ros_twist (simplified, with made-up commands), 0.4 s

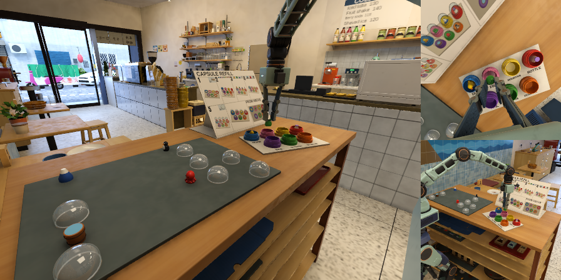R 534 -381 97, 0 0 -100, -51 -86 0, 20. Base. Camera 135 304 272, 69 -63 -35, -67 -74 1

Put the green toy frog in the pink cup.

twist: {linear: {x: 0.002, y: 0.000, z: -0.075}, angular: {x: 0.00, y: 0.00, z: 0.02}}
gripper: {position: 0.016}
cmd_vel: {linear: {x: 0.000, y: 0.000}, angular: {z: 0.000}}
